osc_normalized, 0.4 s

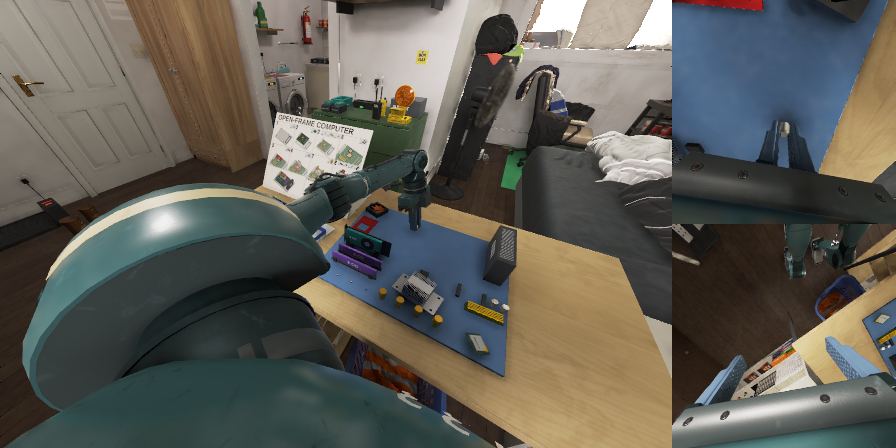R 329 -268 295, 1 1 -100, 0 100 1, 110. L 588 394 32, 6 -27 -96, 97 23 0, 13. Base. Head 57 40. Camera 76 71 497, 42 64 -64, 84 -54 0

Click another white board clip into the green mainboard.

[0.000, 0.000, 0.000, 0.000, 0.000, 0.000, -1.00, -0.232, 0.294, 0.234, 0.000, 0.001, 0.290, 1.00, 0.000, 0.000, 0.000, 0.000, 0.000]
